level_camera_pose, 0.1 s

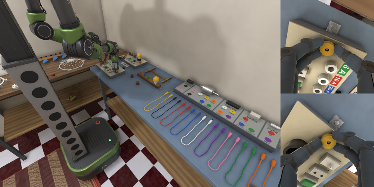R -203 563 957, -1 100 -4, -8 -4 -100, 16, tips 0 -17 144, 12 16 145, -12 17 145. L -354 563 1137, -3 100 -4, 55 5 84, 17, tips 0 19 145, 12 -14 146, -12 -16 146. Base. Camera 1413, 0 65 76, 100 0 0
R449641489499600496492496400016t500500500i500500500m500500500 L412641534497600496555505584017t500500500i500500500m500500500 B500500500

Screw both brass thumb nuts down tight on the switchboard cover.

R449641489499600495493495400019t500498500i500502500m500502500 L412641534497600495554505584022t500503500i500497500m500497500
